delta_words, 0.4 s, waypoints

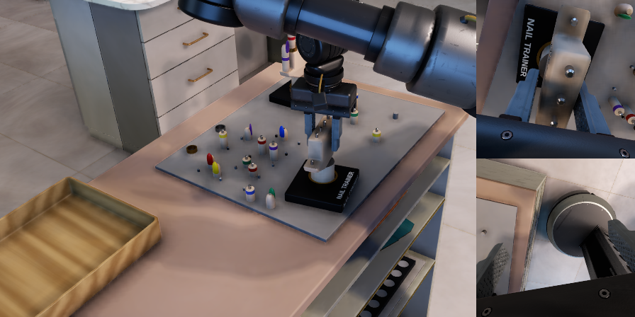R 551 448 1175, 0 100 0, 98 0 -21, 110. L 114 586 909, 0 100 0, -91 0 42, 37. Camera 708, -5 56 83, 100 8 0

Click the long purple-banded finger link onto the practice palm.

R right 0 L left 1 up 34 near 1
